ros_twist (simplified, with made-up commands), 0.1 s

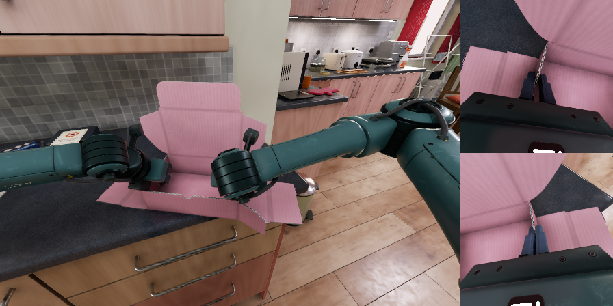R 454 -114 41, 68 -24 -69, -32 -95 1, 2. L 522 96 27, 60 -21 -77, -32 -95 0, 12. Base. Camera 115 -17 355, 82 -16 -55, -19 -98 0

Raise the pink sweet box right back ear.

right_twist: {linear: {x: 0.000, y: 0.000, z: 0.000}, angular: {x: 0.00, y: 0.00, z: 0.00}}
right_gripper: {position: 0.000}
left_twist: {linear: {x: 0.000, y: 0.000, z: 0.000}, angular: {x: 0.00, y: 0.00, z: 0.00}}
left_gripper: {position: 0.012}
cmd_vel: {linear: {x: 0.000, y: 0.000}, angular: {z: 0.00}}
